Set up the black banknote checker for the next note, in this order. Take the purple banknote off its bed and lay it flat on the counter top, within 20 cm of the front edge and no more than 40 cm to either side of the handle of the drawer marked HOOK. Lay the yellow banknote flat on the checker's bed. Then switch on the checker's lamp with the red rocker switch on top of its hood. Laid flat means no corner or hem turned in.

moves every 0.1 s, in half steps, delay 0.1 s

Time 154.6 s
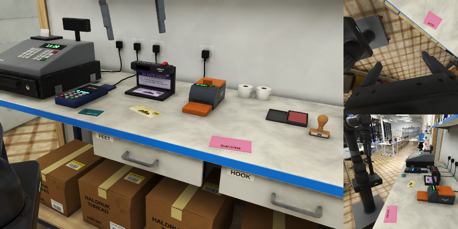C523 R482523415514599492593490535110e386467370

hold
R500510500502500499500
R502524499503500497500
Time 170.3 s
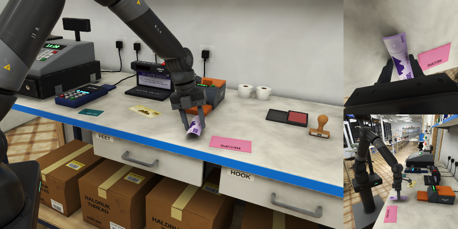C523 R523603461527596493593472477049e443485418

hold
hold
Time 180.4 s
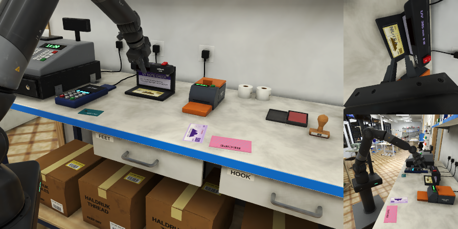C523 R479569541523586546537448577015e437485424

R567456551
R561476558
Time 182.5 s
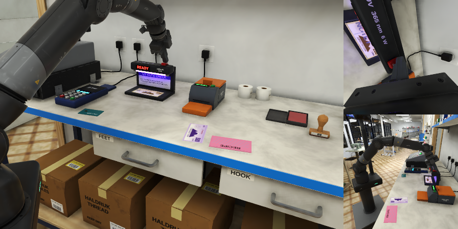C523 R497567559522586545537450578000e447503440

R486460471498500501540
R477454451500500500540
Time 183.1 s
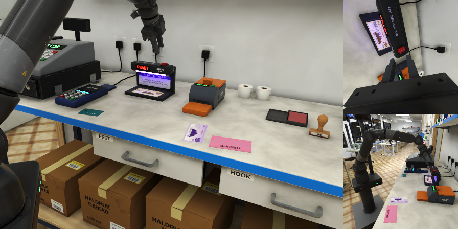C523 R488550541522586545538450578040e439485422

R460464415498500501540
R465476432500500500540
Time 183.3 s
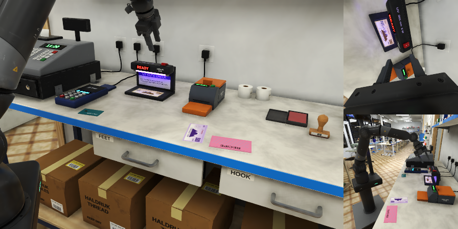C523 R483546532522587545538450578058e434479414

R479486452500500500540
R489496478498500501540
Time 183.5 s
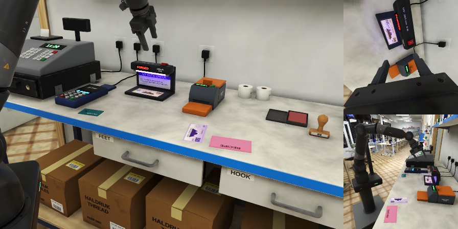C523 R481545527522586545538450578076e430476409

R495498493498500501534
hold
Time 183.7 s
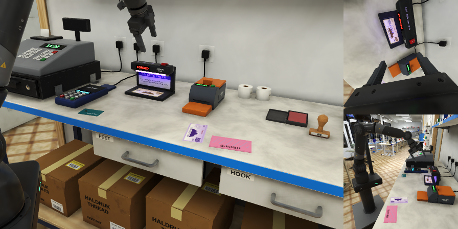C523 R481545526522587545538450578094e430476408

hold
hold
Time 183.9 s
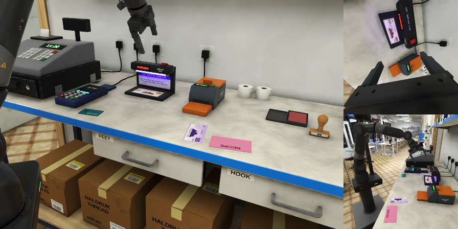C523 R481544526522587545538450578110e430476408

hold
hold
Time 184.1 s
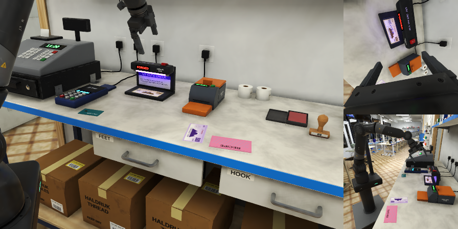C523 R481544526522587545538450578110e430476408

hold
hold
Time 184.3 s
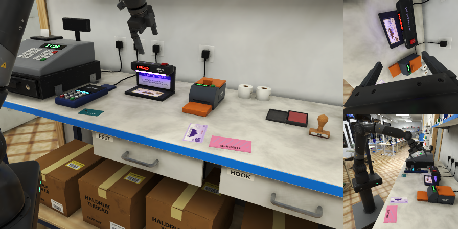C523 R481544526522587545538450578110e430476408

hold
hold
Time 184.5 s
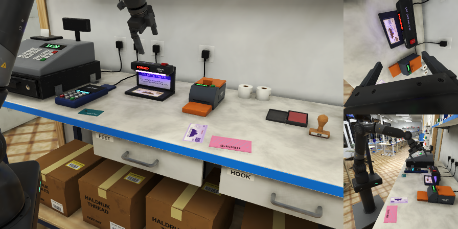C523 R481544526522587545538450578110e430476408

hold
hold
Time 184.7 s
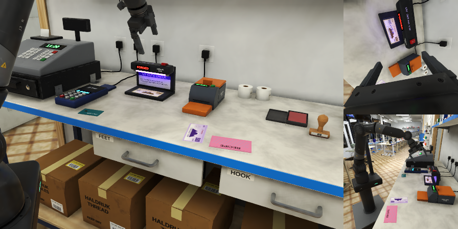C523 R481544526522587545538450578110e430476408

done
